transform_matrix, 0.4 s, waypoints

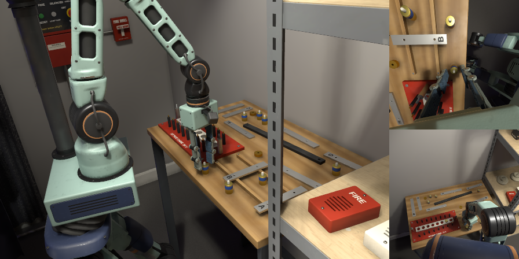R 310 18 47, 0 0 -100, -89 -45 0, 38. Base. Camera 109 -840 577, 19 88 -44, 96 -25 -10
matrix: 0.448 -0.894 -0.001 0.310 -0.894 -0.448 0.000 0.018 -0.001 0.001 -1.000 0.047; gripper: 0.038
base: 0.000 0.000 0.000

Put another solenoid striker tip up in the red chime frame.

matrix: 0.448 -0.894 -0.001 0.309 -0.894 -0.448 0.000 0.018 -0.001 0.001 -1.000 0.038; gripper: 0.013
